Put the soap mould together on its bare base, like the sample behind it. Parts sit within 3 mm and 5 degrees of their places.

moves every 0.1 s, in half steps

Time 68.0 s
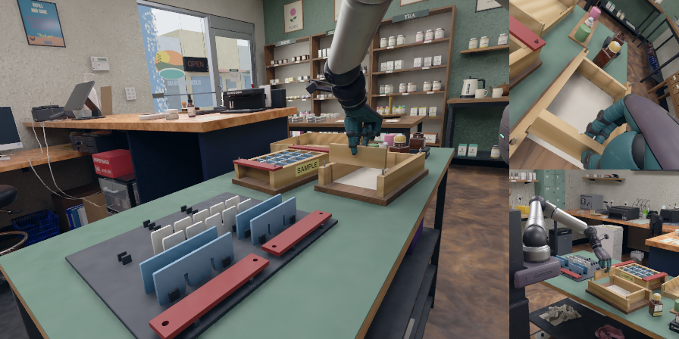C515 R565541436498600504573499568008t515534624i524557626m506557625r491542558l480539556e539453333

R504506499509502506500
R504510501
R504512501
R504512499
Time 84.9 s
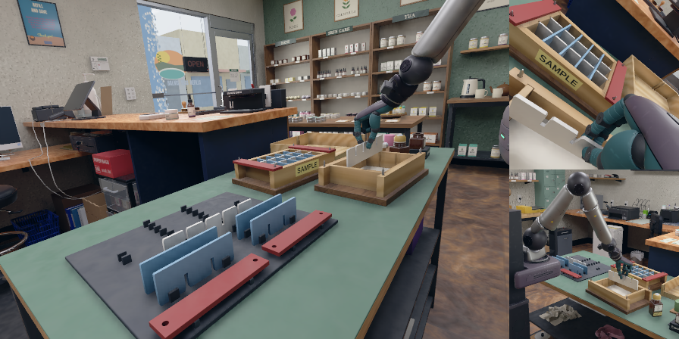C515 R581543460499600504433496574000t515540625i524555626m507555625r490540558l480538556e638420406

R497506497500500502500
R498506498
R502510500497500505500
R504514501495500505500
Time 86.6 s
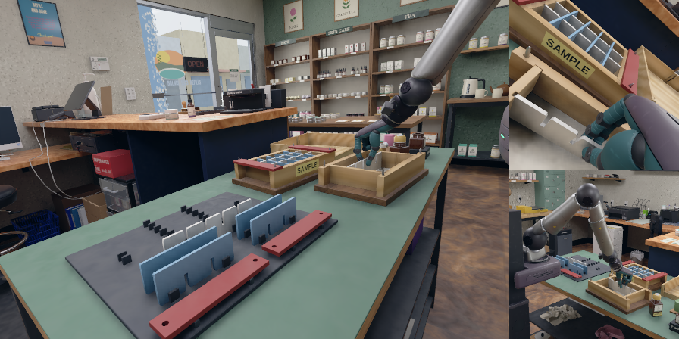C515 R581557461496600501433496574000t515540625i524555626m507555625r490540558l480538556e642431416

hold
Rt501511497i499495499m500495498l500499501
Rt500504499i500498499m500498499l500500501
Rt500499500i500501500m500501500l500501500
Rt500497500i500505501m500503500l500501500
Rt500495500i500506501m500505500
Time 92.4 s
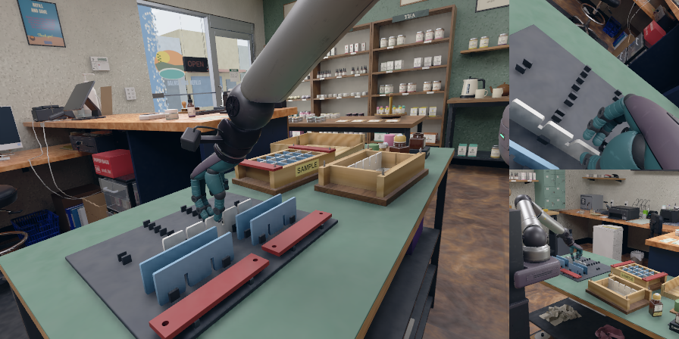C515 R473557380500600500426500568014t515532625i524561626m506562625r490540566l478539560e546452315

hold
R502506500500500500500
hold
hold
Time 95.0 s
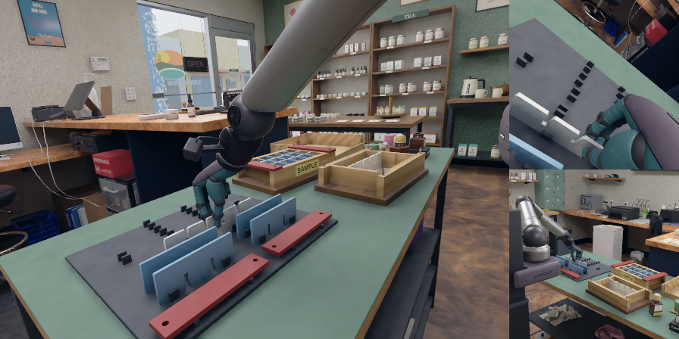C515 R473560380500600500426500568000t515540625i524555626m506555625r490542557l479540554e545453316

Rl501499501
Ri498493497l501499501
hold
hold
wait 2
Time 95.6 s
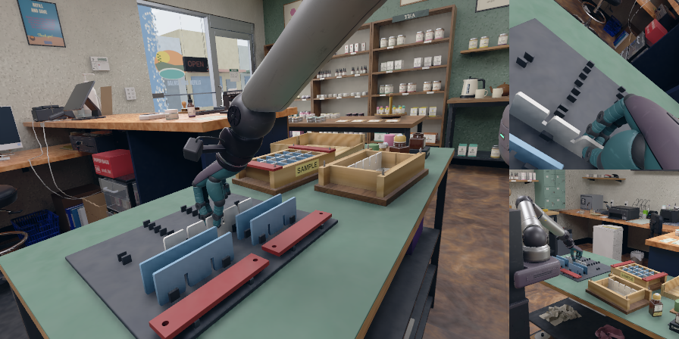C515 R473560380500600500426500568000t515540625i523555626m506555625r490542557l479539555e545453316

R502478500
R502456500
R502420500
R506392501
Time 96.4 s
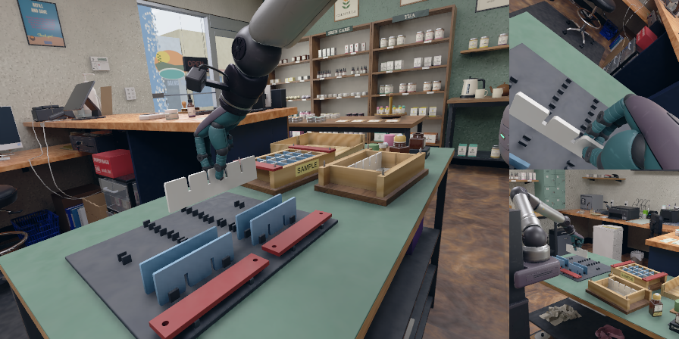C515 R479534383500600500426500568000t515540625i523555626m506555625r490542557l479539555e554440312

R617468572
R628486578
R632496579500502500500
R630500577
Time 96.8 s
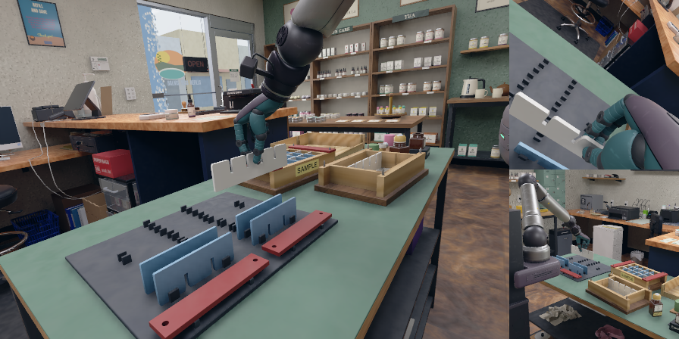C515 R498532396499600500427500569000t515540625i523555626m506555625r490542557l479539555e562423327

R614500567500502500500
R594498554500502500500
R578496545502502500500
R574496544
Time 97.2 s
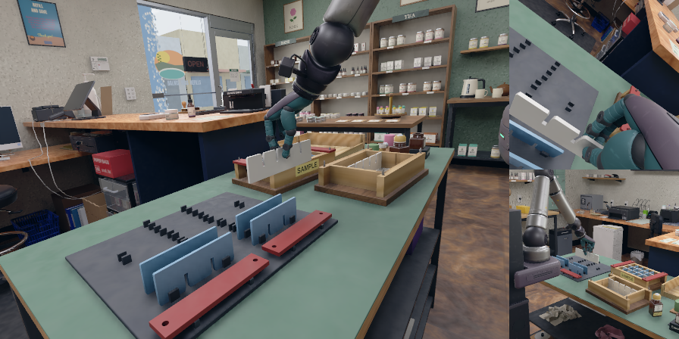C515 R513532404499600500428500570000t515540625i523555626m506555625r490542557l479539555e574410353

R586496553e576472608
R601496562500502502500e584476601
R612496569
R617496570500502502500
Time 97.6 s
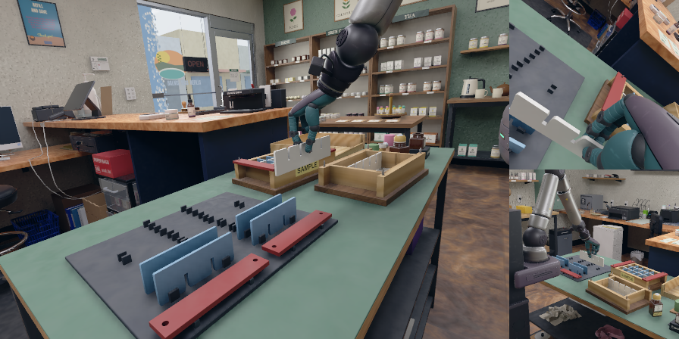C515 R528532414499600500429499570000t515540625i523555626m506555625r490542557l479539555e587406369

R619498572
R621498573500502500500
R622498575e602498558
R628498577500504502500e604500548
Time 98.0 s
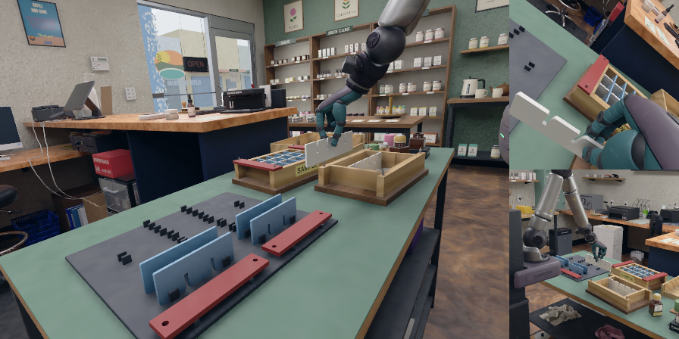C515 R547532425499600500429499571000t515540625i523555626m506555625r490542557l479539555e603404381

R628498577e607504543
R629500575e614510538
R627500574502502500500e625518537
R626498576e638526532
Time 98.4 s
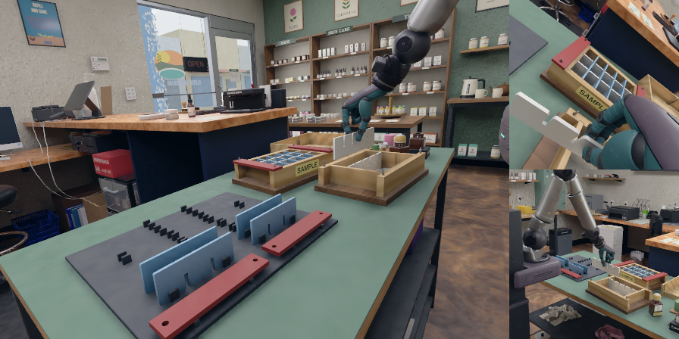C515 R566532437498600500430498572000t515540625i523555626m506555625r490542557l479539555e620405388

R626502576502504500500e647534530
R624508576
R615522569
R589542551
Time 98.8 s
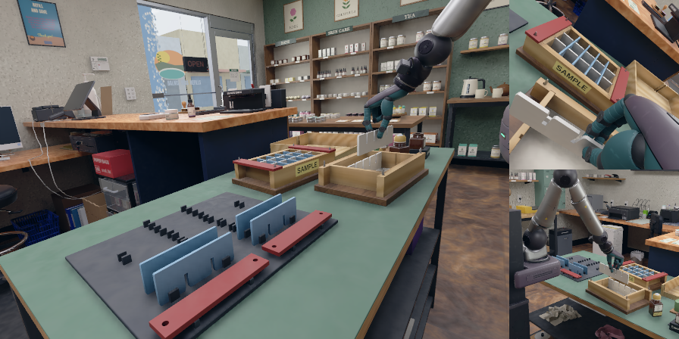C515 R585534449498600501431498573000t515540625i523555626m506555625r490542557l479539555e643412392

R558554534
R527544514
hold
hold
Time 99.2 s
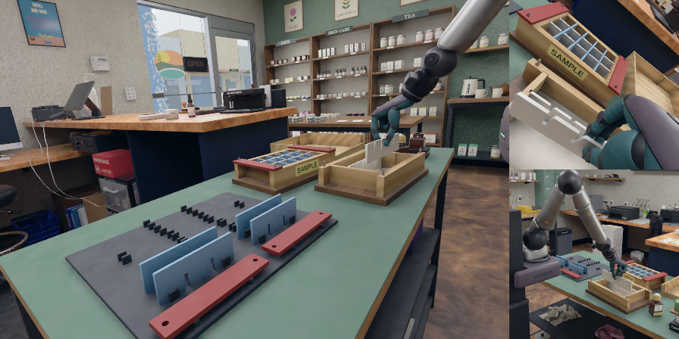C515 R590541452498600501431498573000t515540625i523555626m506555625r490542557l479539555e650418398

hold
hold
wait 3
R498500498
hold
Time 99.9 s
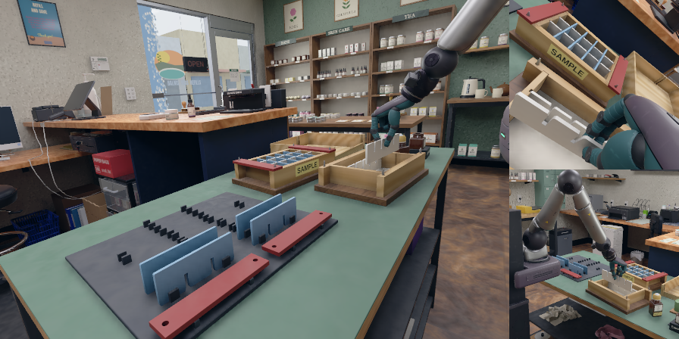C515 R590541451498600501431498573000t515540625i523555626m506555625r490542557l479539555e649418398

hold
hold
R497504495505502497500
R497506495508502494500
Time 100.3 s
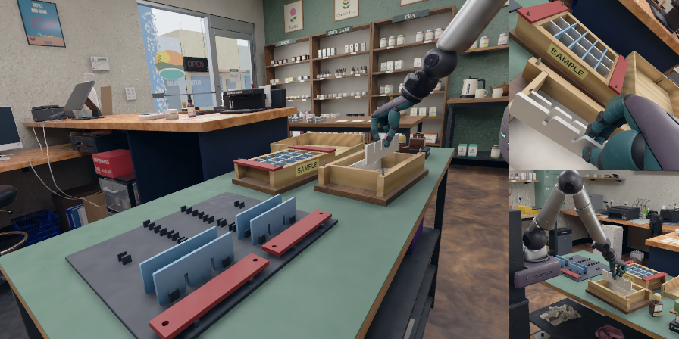C515 R590541451498600502432498573000t515540625i523555626m506555625r490542557l479539555e648417398

R495510495510500494500
R497510497
R500512498
R501510496
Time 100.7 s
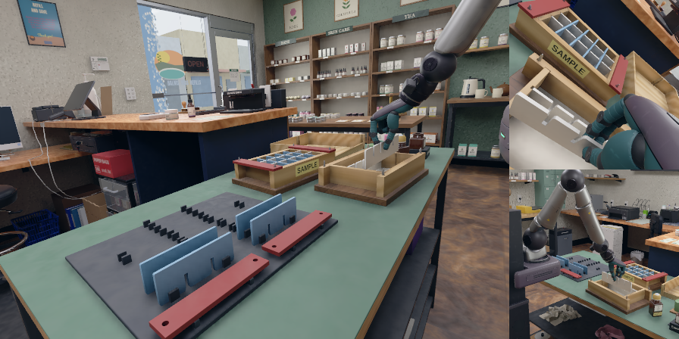C515 R590543451501600505432497573000t515540625i523555626m506555625r490542557l479539555e642416400

R499508496500500500500
R497506495
R499506496
R500508498498500502500
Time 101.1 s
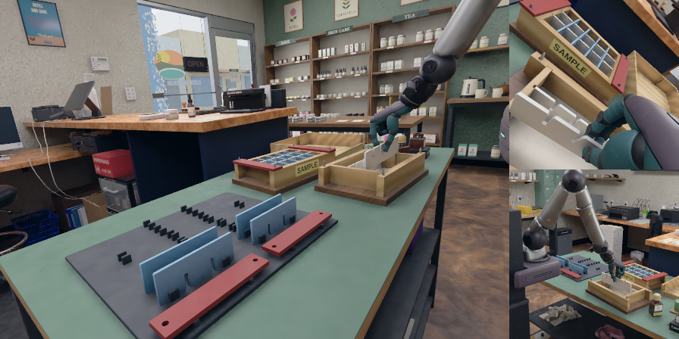C515 R589544451501600505432497573000t515540625i523555626m506555625r490542557l479539555e641416401

R502512498497500503500
R502514500494500507500
R502512500
R502506500
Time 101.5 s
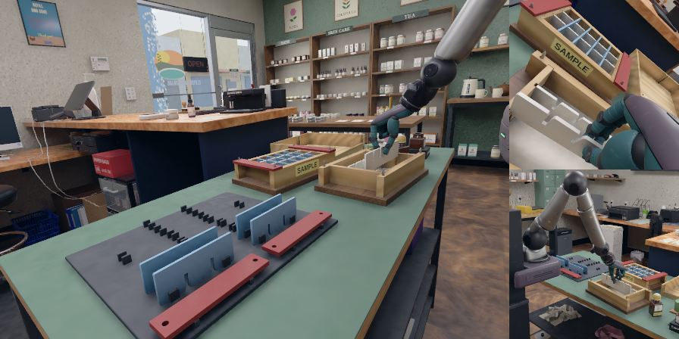C515 R589547451498600502432497573000t515540625i523555626m506555625r490542557l479539555e644419403

hold
hold
hold
R500524498
R502548498
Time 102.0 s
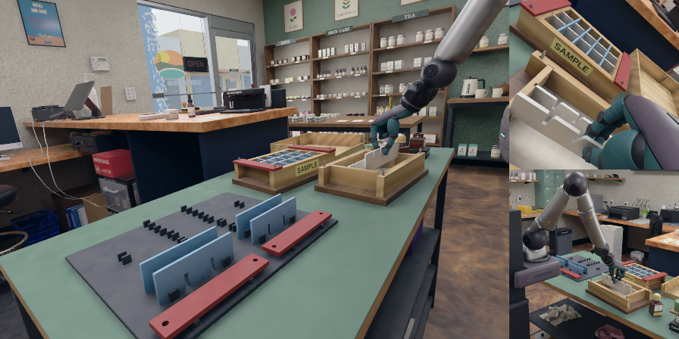C515 R590547451497600502432497573000t515540625i523555626m506555625r490542557l479539555e645420404

R502562498
R502558500
R502540498
hold
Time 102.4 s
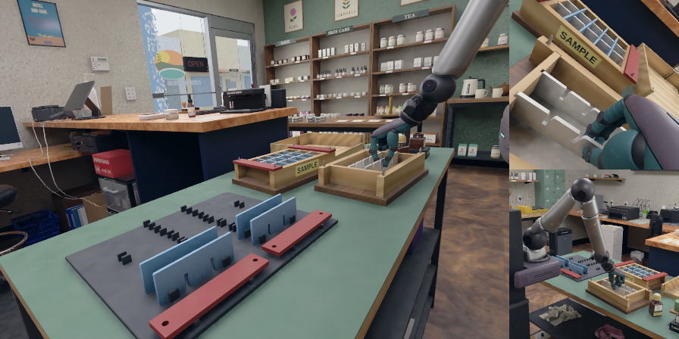C515 R590557451497600502432497573000t515540625i523555626m506555625r490542557l479539555e643426411

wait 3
Rt501511496i499495498m500495498l500499501
Rt500504499i500498499m500498499l500500501
Rt500499500i500501500m500501500l500501500
Rt500497500i500503500m500503500l500501499
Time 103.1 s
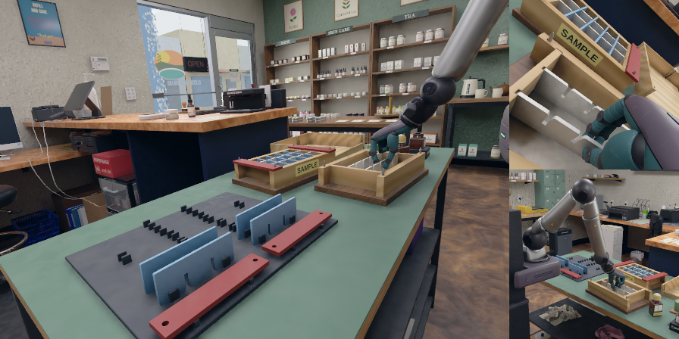C515 R590557451497600502432497573002t515539625i524556626m506556625r490542557l479539555e643427412

Rt500495500i500505500m500505500
Rt500492500i500506500m500507500r500498503l500500502
Rt500495500i500503500m500503500r500498506l500500502
Rr500499506
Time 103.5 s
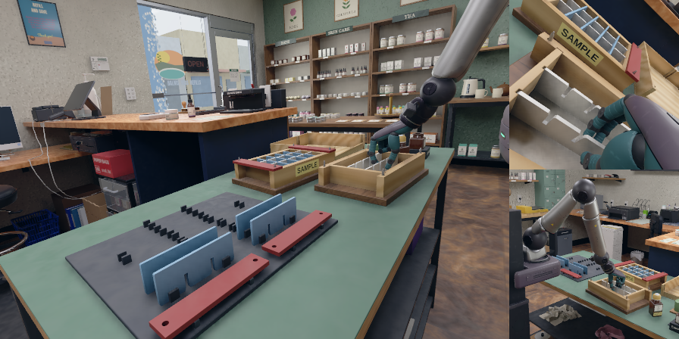C515 R590558451498600502432497573015t515532625i524562626m506563625r490540560l478540556e643427412

Rr500500503l500500502
Rm500499500r500500502
Rr500500502
Rr500500502l501500501
Rr500500502l501500501
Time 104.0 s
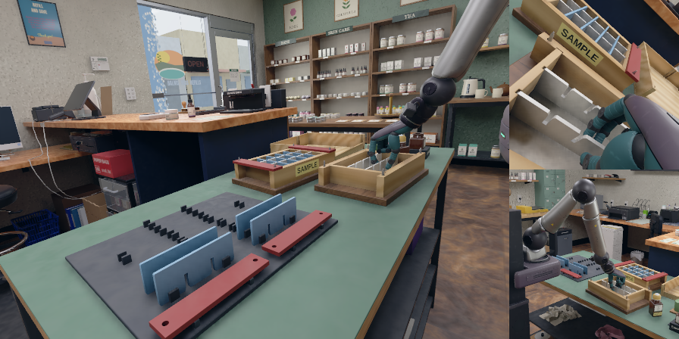C515 R590558451498600502432497573014t515532625i524561626m506561625r490540565l479540559e643427412

hold
Rl500499501
R500484500
R500458500
R492426492
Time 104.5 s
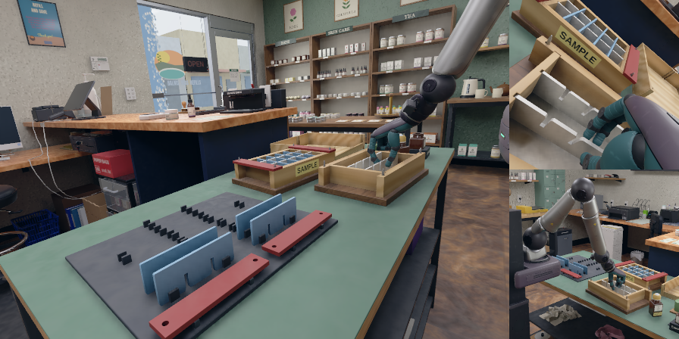C515 R590554451497600502432497573014t515532625i524561626m506561625r490540566l478539560e643425410

R478400481
R452404460
R422432439
R396464427498498500500
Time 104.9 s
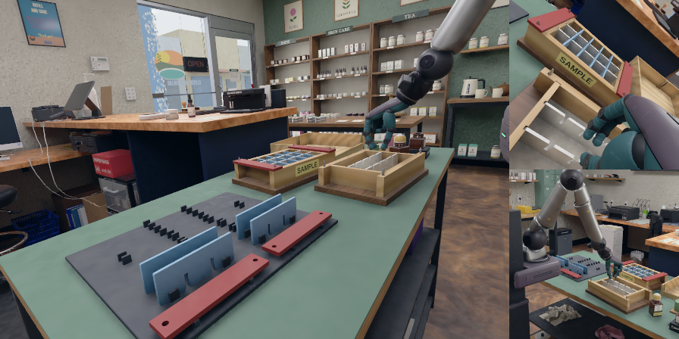C515 R582541445498600502432497573014t515532625i524561626m506561625r490540566l478539560e638414399

R380486425
R373494426498498498500
R372498422500498498500
R373498418
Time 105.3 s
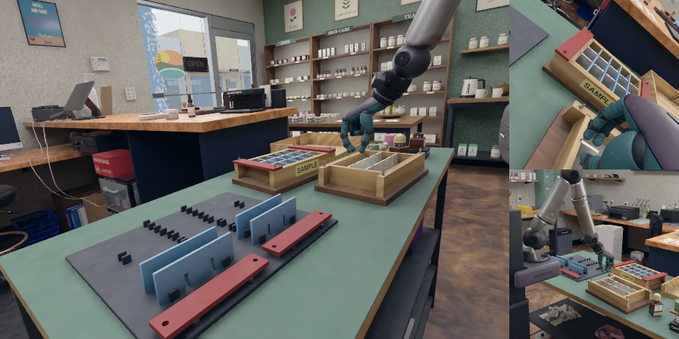C515 R562540434498600501431498572014t515532625i524561626m506561625r490540566l478539560e615409394

R379498411500496500500
R385498404
R390498397
R393498393500498500500
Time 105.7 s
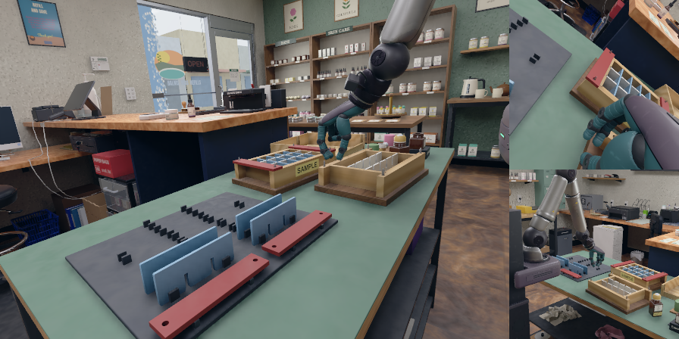C515 R543540419498600501430498571014t515532625i524561626m506561625r490540566l478539560e596407385

R394498392
R393498393500496500500
R390500397
R387500400498496500500e427516405
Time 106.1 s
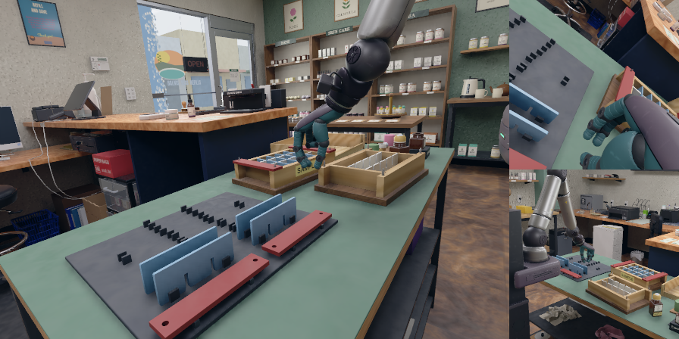C515 R526540403499600501429498571014t515532625i524561626m506561625r490540566l478539560e582408371

R385498404e431520400
R383498403e434526393
R383498403500498500500e440530396
R382498405e446532420
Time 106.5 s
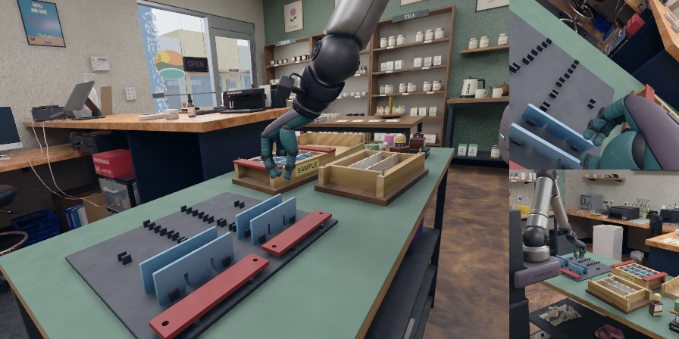C515 R507540388499600501428499570014t515532625i524561626m506561625r490540566l478539560e571412355

R382496405500498500500e453532454
R384498406498498500500e456532484
R384498406
R386500406498498500500
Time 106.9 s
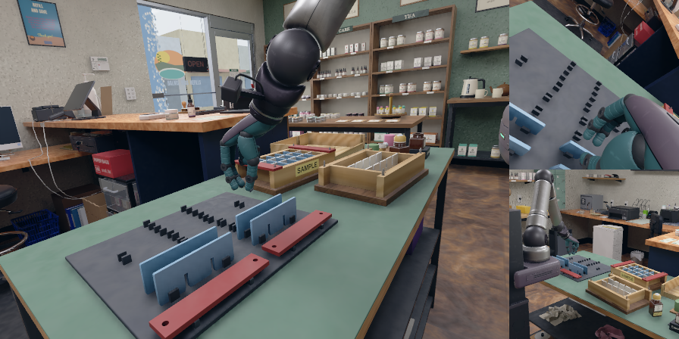C515 R487540374500600501427499569014t515532625i524561626m506561625r490540566l478539560e564417350

R386498406498498500500
R389504409
R393516414498498500500e438564486
R412534429e439570478
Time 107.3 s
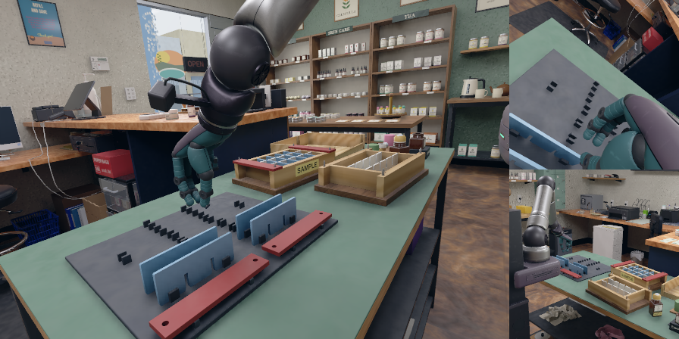C515 R469541360501600500427500568014t515532625i524561626m506561625r490540566l478539560e555425351

R440554449
R467556472500498502500
hold
R497518497
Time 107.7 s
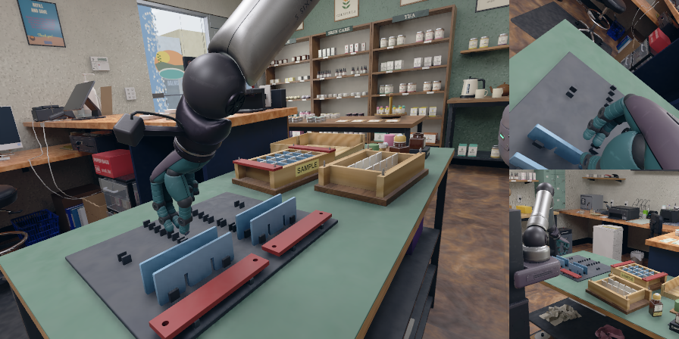C515 R463549355500600500426500568014t515532625i524561626m506561625r490540566l478539560e548434347

hold
hold
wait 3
R504498501
R506498501
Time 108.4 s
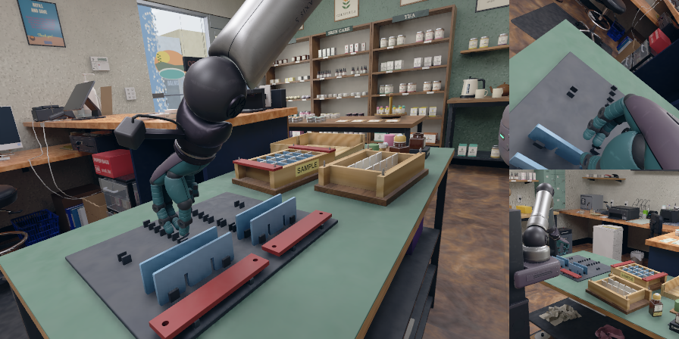C515 R463550355500600500426500567014t515532625i524561626m506561625r490540566l478539560e547435347

hold
hold
hold
R504520501
R504542501
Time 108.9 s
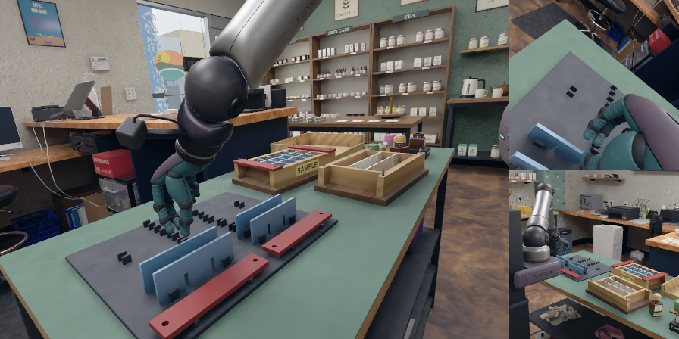C515 R463550355500600500426500567014t515532625i524561626m506561625r490540566l478539560e547435347

R506558501
R504554501
R504538501
hold
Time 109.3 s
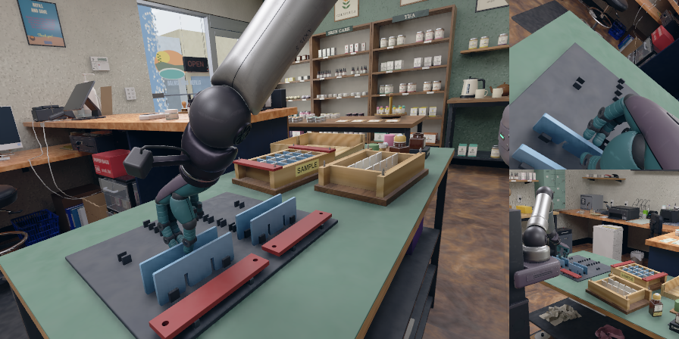C515 R464559355500600500426500567014t515532625i524561626m506561625r490540566l478539560e544440345

hold
R502500500
hold
hold
Rt500506500i500494500m500495500
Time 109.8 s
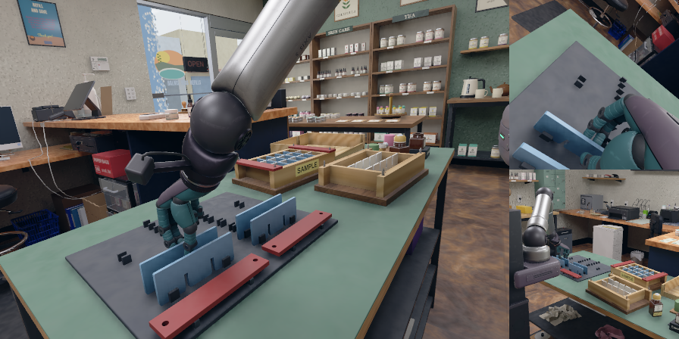C515 R463560355500600500426500567014t515532625i524561626m506561625r490540566l478539560e544441345

hold
Rt500506500i500494500m500495500
Rt500506500i500493500m500495500
Rt500502500m500495500
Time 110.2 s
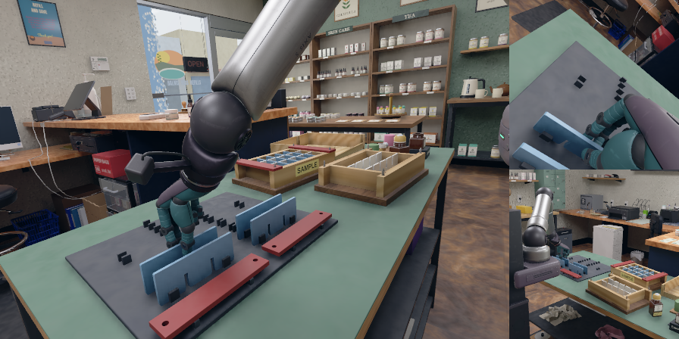C515 R463560355500600500426500567002t515538625i524555627m506555626r490540566l478539560e544441345

Rt500504499i500497499m500499500
Rt501509497i499496498m500498498r500500499l500501499
Rt502515495i498495497m500497497r500500497l501500497
Rt502518494i498495497m500495497l501501497
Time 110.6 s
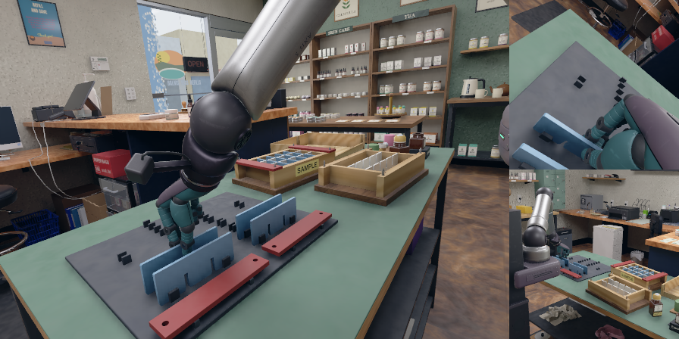C515 R463560355500600500426500567001t515538625i524553626m506554625r490540564l479539558e544441345

Rt502517494i498494497r500500497
Rt502516494i499494497r500500497l501501498
Ri499494497m499496498r500500497l500500498
hold
Ri499495497r500500497l500500498
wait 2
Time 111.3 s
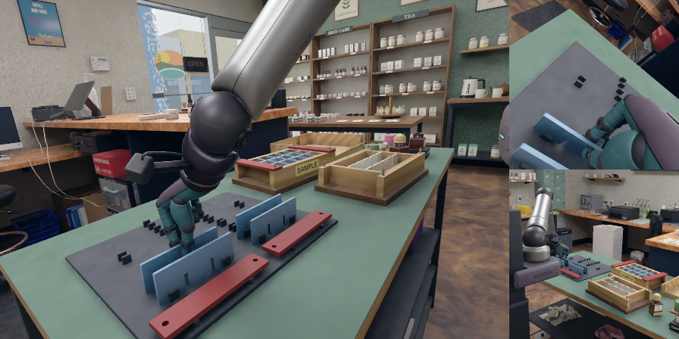C515 R463560355500600500426500568000t515538625i524552626m506554625r491540558l479540553e544441345

Rt502514496i499497499r500501499l501500502
hold
hold
Rl501499501
hold
Ri499497499
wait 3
R504478501
R504454501
